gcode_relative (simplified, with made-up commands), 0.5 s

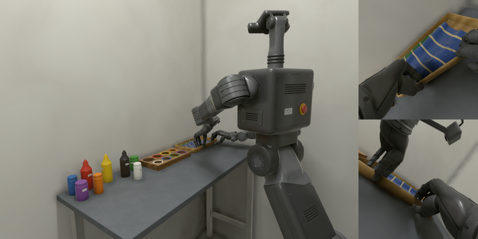R 607 -208 35, 65 28 -71, 65 27 71, 20, tips 15 30 125, 21 64 126, 4 65 126, -13 65 122, -28 67 109. L 584 -75 27, -4 -1 -100, -94 -33 4, 3, tips 15 -34 125, 22 -51 126, 4 -52 126, -12 -51 121, -27 -49 109. Base. Camera -572 827 448, 84 -53 -16, -54 -84 -3

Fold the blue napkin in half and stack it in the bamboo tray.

T1 G91 G1 X0.0 Y-0.5 Z-3.4 A0.0 B0.0 C0.0 S19.0
T1 M100 (index) 1.0 0.5 0.1
T1 M100 (middle) 0.0 -2.2 -0.8
T2 G91 G1 X0.0 Y0.0 Z0.0 A0.0 B0.0 C0.0 S0.0
